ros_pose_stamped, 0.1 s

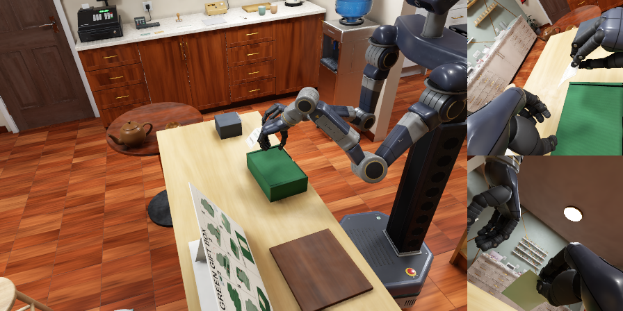R 601 -33 204, 86 19 -47, 46 10 88, 0, tips 15 41 124, 20 51 125, 4 51 125, -12 45 121, -28 49 109. L 596 109 203, -1 0 -100, -86 51 1, 30, tips 15 -25 124, 21 -69 126, 4 -69 126, -12 -70 122, -27 -72 109. Base. Camera 789 1099 914, -3 -80 -60, -99 9 -7
right_pose: {position: {x: 0.6009, y: -0.0329, z: 0.2035}, orientation: {x: 0.539, y: 0.667, z: 0.401, w: 0.322}}
right_gripper: {position: 0.0000}
right_thumb: {thumb_x: 0.0153, thumb_y: 0.0405, thumb_z: 0.1236}
right_index: {index_x: 0.0202, index_y: 0.0513, index_z: 0.1254}
right_middle: {middle_x: 0.0038, middle_y: 0.0506, middle_z: 0.1250}
right_ring: {ring_x: -0.0117, ring_y: 0.0452, ring_z: 0.1207}
right_little: {little_x: -0.0275, little_y: 0.0492, little_z: 0.1095}
left_pose: {position: {x: 0.5957, y: 0.1091, z: 0.2029}, orientation: {x: 0.494, y: -0.870, z: -0.003, w: 0.002}}
left_gripper: {position: 0.0297}
left_thumb: {thumb_x: 0.0146, thumb_y: -0.0247, thumb_z: 0.1242}
left_index: {index_x: 0.0207, index_y: -0.0694, index_z: 0.1257}
left_middle: {middle_x: 0.0040, middle_y: -0.0695, middle_z: 0.1255}
left_ring: {ring_x: -0.0124, ring_y: -0.0701, ring_z: 0.1216}
left_little: {little_x: -0.0273, little_y: -0.0721, little_z: 0.1090}
base: {forward: 0.0000, left: 0.0000, turn_left: 0.000}

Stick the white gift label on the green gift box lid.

right_pose: {position: {x: 0.5850, y: 0.0177, z: 0.1939}, orientation: {x: 0.530, y: 0.674, z: 0.404, w: 0.317}}
right_gripper: {position: 0.0002}
right_thumb: {thumb_x: 0.0153, thumb_y: 0.0525, thumb_z: 0.1187}
right_index: {index_x: 0.0198, index_y: 0.0427, index_z: 0.1220}
right_middle: {middle_x: 0.0043, middle_y: 0.0459, middle_z: 0.1226}
right_ring: {ring_x: -0.0120, ring_y: 0.0456, ring_z: 0.1210}
right_little: {little_x: -0.0276, little_y: 0.0492, little_z: 0.1095}
left_gripper: {position: 0.0299}
left_thumb: {thumb_x: 0.0147, thumb_y: -0.0244, thumb_z: 0.1243}
left_index: {index_x: 0.0207, index_y: -0.0696, index_z: 0.1257}
left_ring: {ring_x: -0.0125, ring_y: -0.0694, ring_z: 0.1216}
left_little: {little_x: -0.0272, little_y: -0.0722, little_z: 0.1090}
base: {forward: -0.0001, left: -0.0001, turn_left: 0.000}
